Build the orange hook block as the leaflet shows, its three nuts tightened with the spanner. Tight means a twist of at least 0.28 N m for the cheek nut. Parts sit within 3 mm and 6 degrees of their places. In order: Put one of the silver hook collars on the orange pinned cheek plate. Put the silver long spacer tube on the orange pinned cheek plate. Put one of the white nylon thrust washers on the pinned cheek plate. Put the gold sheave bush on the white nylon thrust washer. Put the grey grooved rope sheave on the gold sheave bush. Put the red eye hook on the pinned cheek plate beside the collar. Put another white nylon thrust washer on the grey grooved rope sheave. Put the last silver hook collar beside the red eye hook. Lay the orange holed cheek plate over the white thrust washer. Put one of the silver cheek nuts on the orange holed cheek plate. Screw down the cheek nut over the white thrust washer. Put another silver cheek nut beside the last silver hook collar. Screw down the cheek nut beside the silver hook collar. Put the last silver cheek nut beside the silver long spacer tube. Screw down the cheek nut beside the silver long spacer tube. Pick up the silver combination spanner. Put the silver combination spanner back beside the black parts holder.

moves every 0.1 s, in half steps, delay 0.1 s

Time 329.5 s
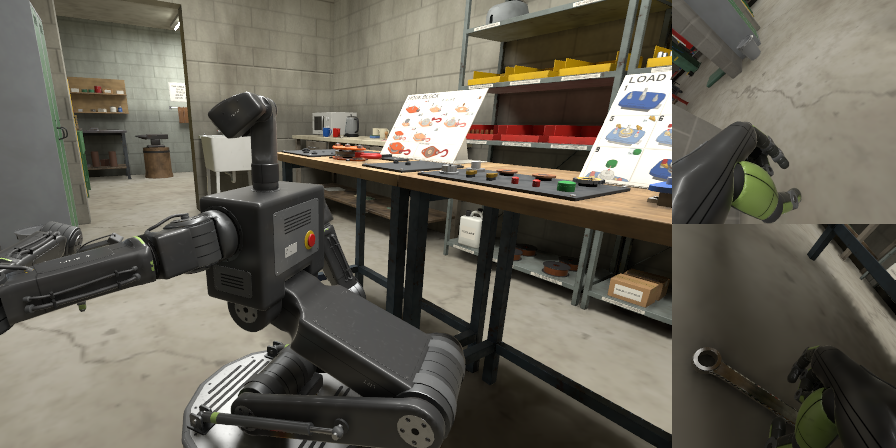C515 R511742572500600501524499597028t516517606i516577608m506544574r490540566l479539559e511628511 L343607456500600501562501422015t515474625i515433625m507456574r490459566l479461560e377560364

hold
hold
R500500500
hold
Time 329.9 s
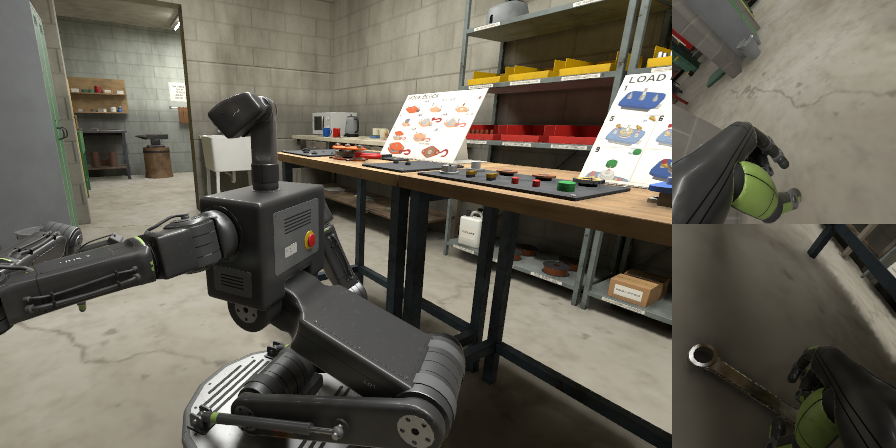C515 R512742572500600500524500597028t516517606i516577608m506544574r490540566l479539559e512628512 L343607456500600501562500422015t515474625i515433625m507456574r490459566l479461560e377560364

hold
R500502500t500501500i500499500
R502506500t500504499i500496499m500500499r500500499
R502510500t500502500i500499500m500499500r500500501
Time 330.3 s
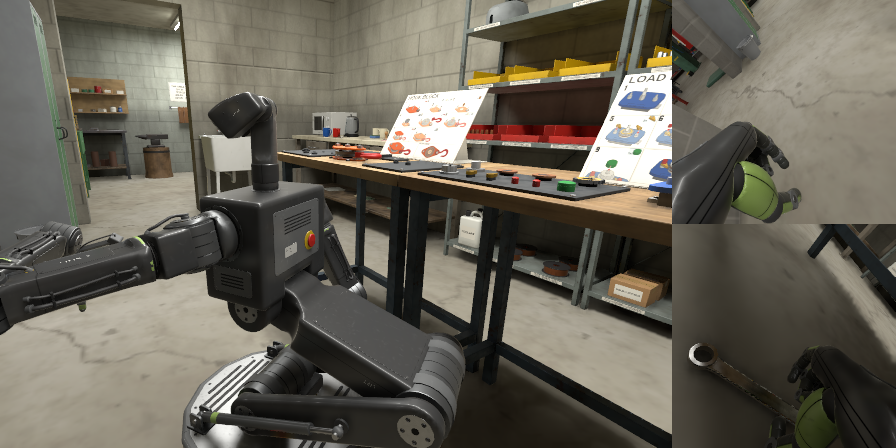C515 R512742572500600500524500597027t516518606i516576608m506544574r490540566l479539559e512628512 L343607456500600501562501422015t515474625i515433625m507456574r490459566l479461560e377560364

R502512500t500503499i500497499m500500499r500500499
R500512498t500501500i500498500m500500501r500500501
R500512498m499500500r500500499
R502510500t501503500i501495499m500500497r500500498l500501498
